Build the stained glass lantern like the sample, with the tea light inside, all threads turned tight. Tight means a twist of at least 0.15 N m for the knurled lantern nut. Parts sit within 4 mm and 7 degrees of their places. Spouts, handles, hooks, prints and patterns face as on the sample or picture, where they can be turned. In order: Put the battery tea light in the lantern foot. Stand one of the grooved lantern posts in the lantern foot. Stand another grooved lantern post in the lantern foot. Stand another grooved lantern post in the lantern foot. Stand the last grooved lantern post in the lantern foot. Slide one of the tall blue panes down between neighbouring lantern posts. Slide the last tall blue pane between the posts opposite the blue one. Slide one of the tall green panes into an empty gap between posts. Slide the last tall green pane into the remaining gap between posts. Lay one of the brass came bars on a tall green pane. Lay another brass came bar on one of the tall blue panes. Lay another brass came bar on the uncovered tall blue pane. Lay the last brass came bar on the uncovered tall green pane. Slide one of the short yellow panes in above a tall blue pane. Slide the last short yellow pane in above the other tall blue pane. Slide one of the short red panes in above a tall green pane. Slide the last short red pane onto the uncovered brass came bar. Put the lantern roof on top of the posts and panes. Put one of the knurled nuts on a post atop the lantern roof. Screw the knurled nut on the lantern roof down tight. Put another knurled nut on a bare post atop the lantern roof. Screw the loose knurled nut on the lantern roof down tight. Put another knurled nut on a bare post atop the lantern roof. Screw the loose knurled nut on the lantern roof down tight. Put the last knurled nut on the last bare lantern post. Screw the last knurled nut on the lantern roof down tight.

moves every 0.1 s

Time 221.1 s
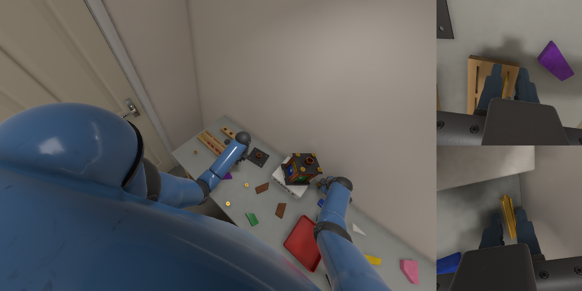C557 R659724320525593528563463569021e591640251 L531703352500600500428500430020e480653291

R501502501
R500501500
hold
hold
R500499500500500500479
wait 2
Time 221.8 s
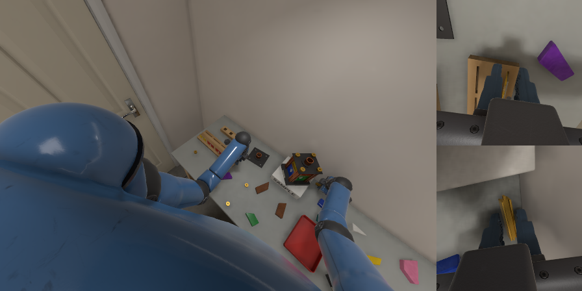C557 R659724320525593528563463569021e591640252 L531703352500600500428500430020e480653291

R500500500
hold
hold
hold
hold
R500492500 L493501506
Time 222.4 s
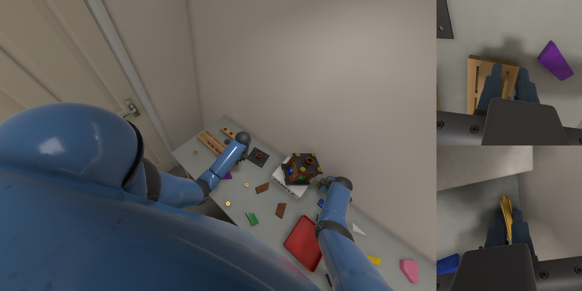C557 R659724320525593528562462568011e592640252 L531703352500600500428500430020e480653291

R499480499 L484503513
R495466497 L476505519
R489459492 L470505523
R477467483 L473504520
R467480475 L481503515
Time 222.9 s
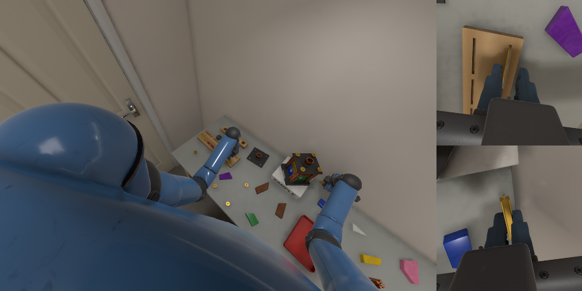C557 R654708316525593528562463569011e583647243 L519706362500600499428500430020e476652294

R462488470 L490501508
R461492470
R461493470
R461493470
R459494471
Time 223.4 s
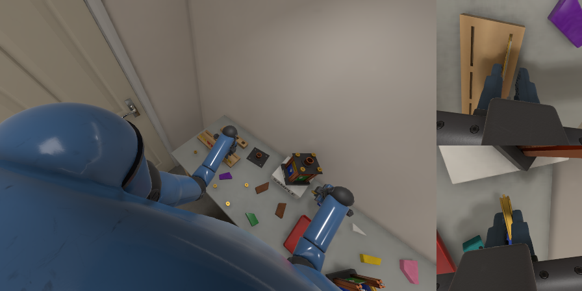C557 R632702300526593528562462568011e564656225 L516706364500600500428500430020e476652295

R458495471
R458497472
R457499476
R456500488
R455500501
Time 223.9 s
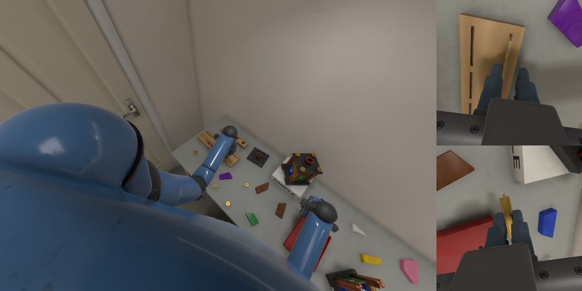C557 R609701288526593528562462568011e548657207 L516706364500600500428500430020e476652295

R461500519
R469501532
R477500532
R484500524
R492500512
